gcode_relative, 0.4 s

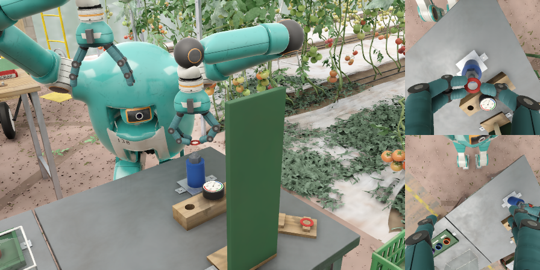R 372 -16 291, 0 0 -100, 0 100 0, 126, tips 0 -75 146, 12 74 147, -12 74 147. L 424 216 127, 0 1 -100, 9 100 1, 20, tips 0 21 129, 12 -16 131, -12 -17 131. Base. Camera 1272 258 542, -91 -2 -42, -1 100 -4

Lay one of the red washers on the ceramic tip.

T2 G91 G1 X0.7 Y-0.9 Z-3.2 A0.0 B0.0 C0.0 S5.5
